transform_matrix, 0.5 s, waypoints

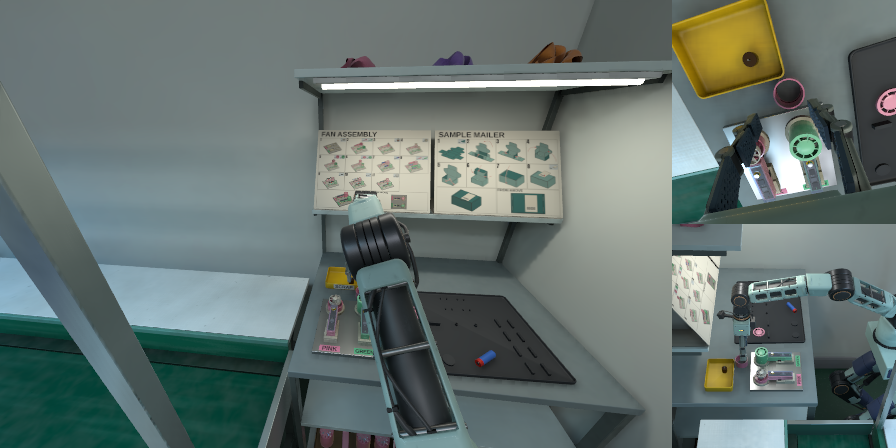R 658 26 102, 0 1 -100, -13 -99 0, 66. Camera 12 132 604, 91 -3 -42, -3 -100 0
matrix: 0.991 -0.133 -0.004 0.658 -0.133 -0.991 0.005 0.026 -0.004 -0.005 -1.000 0.102; gripper: 0.066

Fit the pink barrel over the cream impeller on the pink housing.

matrix: 0.991 -0.133 0.003 0.667 -0.133 -0.991 0.004 0.012 0.002 -0.004 -1.000 0.037
